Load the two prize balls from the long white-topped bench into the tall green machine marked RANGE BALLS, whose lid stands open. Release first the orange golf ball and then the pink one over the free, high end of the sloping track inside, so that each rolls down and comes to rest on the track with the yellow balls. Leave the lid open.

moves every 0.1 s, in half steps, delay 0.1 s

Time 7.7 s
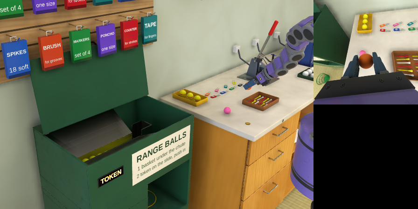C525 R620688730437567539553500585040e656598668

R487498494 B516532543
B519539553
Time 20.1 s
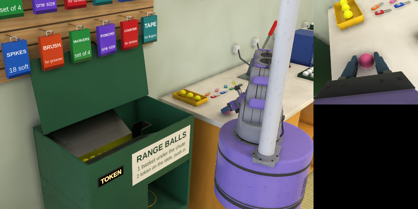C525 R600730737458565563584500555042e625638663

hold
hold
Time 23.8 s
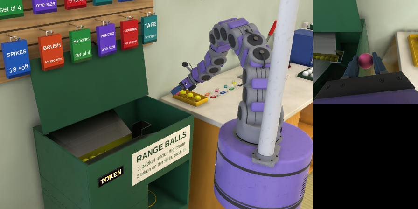C525 R514689705432566533544500590040e566597650

R413496435500480500500
R414496432501480502500
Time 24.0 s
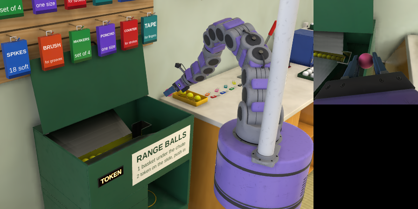C525 R506689699431566529539500592040e558597647

R416496431501480502500
R419498428500480500500
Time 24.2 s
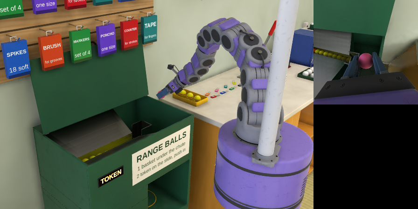C525 R496689692428566524532500595040e552598644

R422498425500480500500
R423500422500480500500
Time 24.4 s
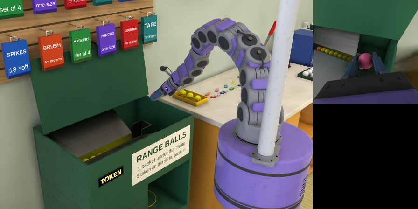C525 R487689684427566519525500597040e545598640

R423500422500480500500
R424500420500480500500
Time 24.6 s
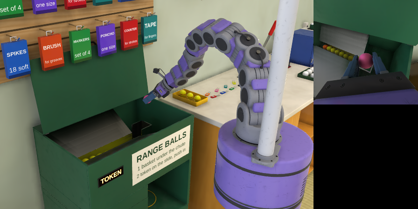C525 R477690674426566512515500599040e539598635

R424500420501480502500
R424500420501480502500
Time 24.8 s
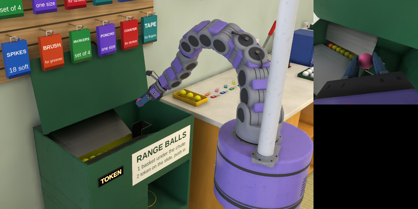C525 R470690667425566508510500600040e533599631

R425502422500480500500
R427504421500480500500e452508480
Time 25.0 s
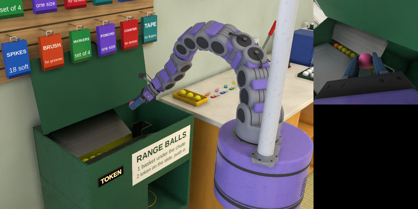C525 R461690659425566502502500600040e527601626

R429506420500480500500
R427508421500482500500
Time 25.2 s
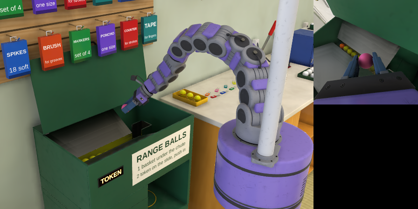C525 R453691650425566496494500600040e522601624

R428510423500482500500
R428512423501482502500
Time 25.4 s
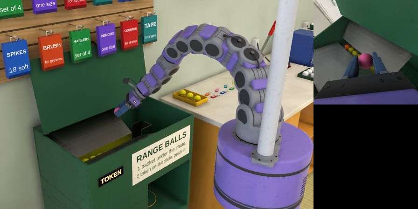C525 R445692642426566491487500599040e517604621

R428516425501482502500
R428518423500484500500
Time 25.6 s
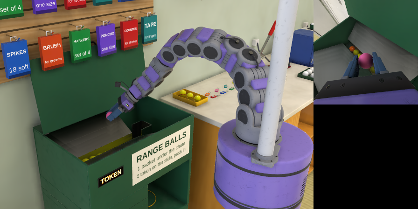C525 R437694633426566485480500598040e513607618

R430524424500486500500
R429528426501486502500
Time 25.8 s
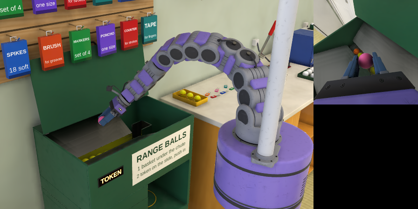C525 R426698623428566479473500596040e508611616

R433538431501488502500
R434546433501490502500
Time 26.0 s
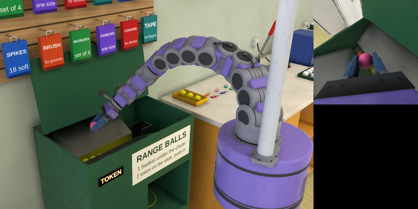C525 R421701617429566476469500595040e503617615

R439552436500490500500
R440554437502492499500
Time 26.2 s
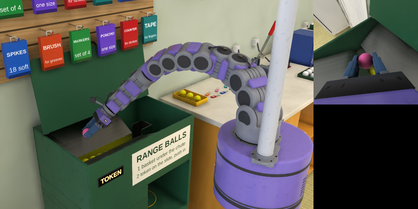C525 R413706609430567473465501594040e497624613

R448560447502496499500
R455558455503496501500
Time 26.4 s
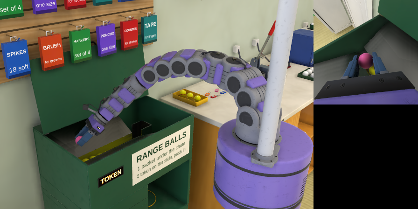C525 R407713603432567471461501592040e492631610

R468554467
R478548476
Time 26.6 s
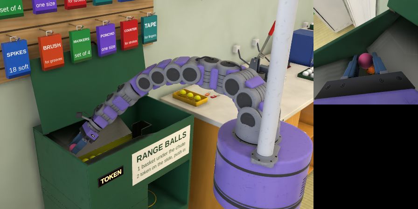C525 R402719598433568470460500592040e489638607

R486540486
R493532488501500502510
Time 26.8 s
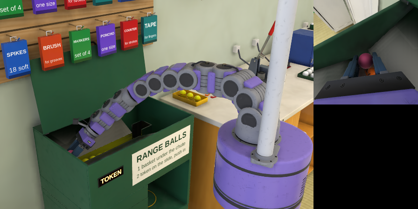C525 R399725596432567471460500592040e487644605

R499518496501502502509
R503502501
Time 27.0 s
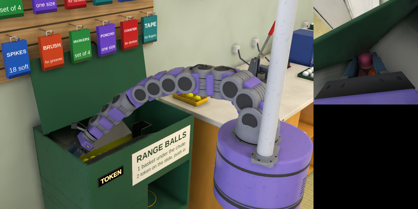C525 R398729595432567470460500592049e487647605

hold
R503494501498500501500
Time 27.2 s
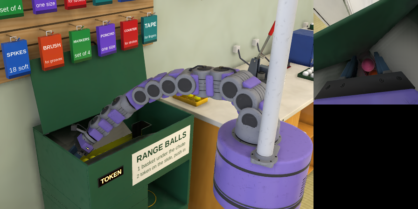C525 R398729595432567471461499592049e487647605

hold
hold
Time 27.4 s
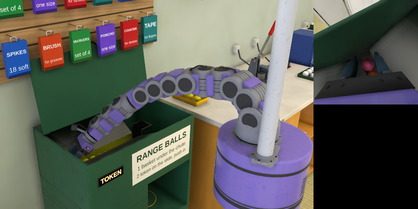C525 R398729595432567471461500592049e487647605

hold
hold
hold
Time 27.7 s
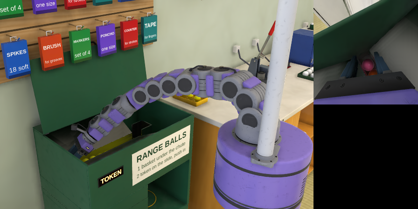C525 R398728595432567471461500592049e487647605

R505496502
hold
hold
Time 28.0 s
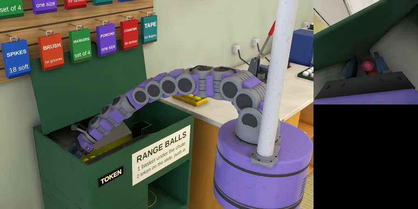C525 R398729595432567471461500592049e487647605

hold
R511476506
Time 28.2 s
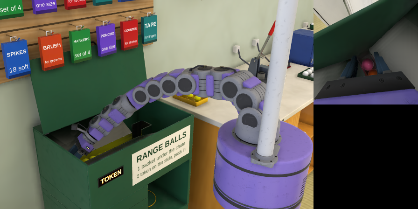C525 R398728595432567471461500592049e487647605

R520454514500500500503
R531434520
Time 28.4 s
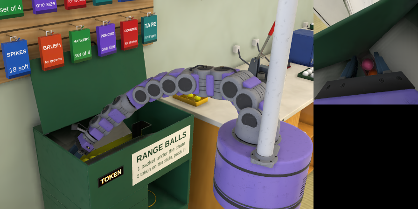C525 R399725597431567471461500592049e489642607

R543426524500500500510
R551416528
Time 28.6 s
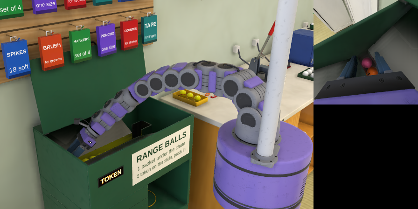C525 R403718599431567471461499592057e492633609

R562418528499498498510
R568422526
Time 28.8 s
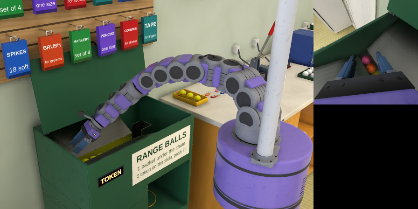C525 R409710602431567472461499592064e497624610

R572424526499500498512
R572424526
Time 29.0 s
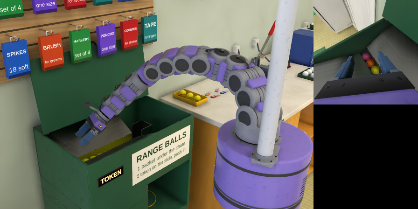C525 R416702605431567472461499592074e502615609

R571426524499500498511e527420487
R566430522
